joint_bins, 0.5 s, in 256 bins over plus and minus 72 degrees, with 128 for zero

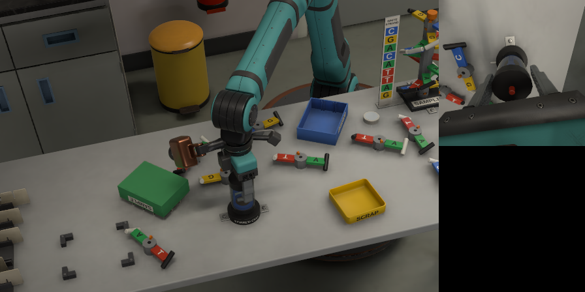R joints 13 17 84 0 79 46, 809 -166 91, 0 1 -100, 85 53 0, 68. Camera 1972 111 1253, -73 -20 -65, -19 98 -9

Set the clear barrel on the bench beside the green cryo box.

128 128 128 128 128 174 61
